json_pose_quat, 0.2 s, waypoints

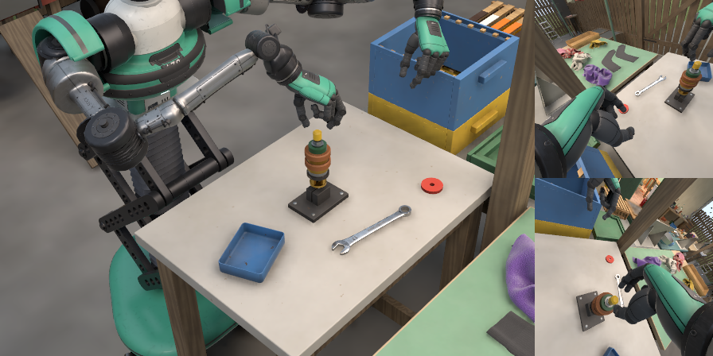R 500 85 1050, -1 1 -100, 71 71 0, 34, tips 15 22 125, 24 71 125, 6 71 125, -10 40 66, -22 39 60. L 528 360 1036, -18 -38 -91, -91 42 0, 20, tips 15 -22 124, 15 -71 125, 6 -43 74, -10 -40 66, -21 -39 60. Base. Camera 1348 -825 1941, -57 51 -64, 70 71 -6
{"right": {"position": [0.500, 0.085, 1.050], "rotation": [0.004, -0.383, -0.924, -0.002], "gripper": 0.034, "thumb": [0.015, 0.022, 0.125], "index": [0.024, 0.071, 0.125], "middle": [0.006, 0.071, 0.125], "ring": [-0.010, 0.040, 0.066], "little": [-0.022, 0.039, 0.060]}, "left": {"position": [0.528, 0.360, 1.036], "rotation": [0.182, 0.525, -0.823, 0.117], "gripper": 0.020, "thumb": [0.015, -0.022, 0.124], "index": [0.015, -0.071, 0.125], "middle": [0.006, -0.043, 0.074], "ring": [-0.010, -0.040, 0.066], "little": [-0.021, -0.039, 0.060]}, "base": [0.000, 0.000, 0.000]}

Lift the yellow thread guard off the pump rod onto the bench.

{"right": {"position": [0.500, 0.085, 1.038], "rotation": [0.002, -0.383, -0.924, -0.002], "ring": [-0.010, 0.040, 0.065], "little": [-0.021, 0.039, 0.060]}, "left": {"position": [0.529, 0.359, 1.037], "index": [0.015, -0.072, 0.125]}}
